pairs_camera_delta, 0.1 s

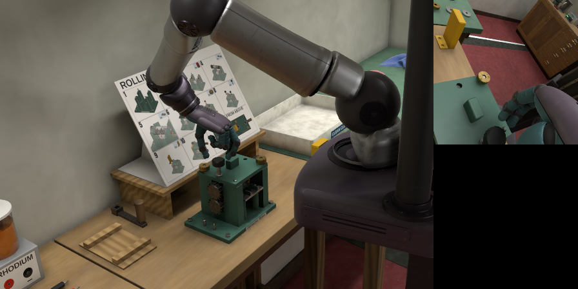R 1 21 1371, 6 91 42, 100 -3 -9, 39, tips 14 20 124, 24 74 125, 6 74 125, -10 41 66, -21 39 60. Camera 798, -6 -91 -42

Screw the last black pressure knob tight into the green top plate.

position x=-1 y=-10 z=-4 rotation rx=+0.0 ry=+0.1 rz=+0.0 grip=+1 thumb thumb_x=+0 thumb_y=+0 thumb_z=+0 index index_x=+1 index_y=+0 index_z=+1 middle middle_x=+0 middle_y=+0 middle_z=+0 ring ring_x=+0 ring_y=+0 ring_z=-1 little little_x=+0 little_y=+0 little_z=+0
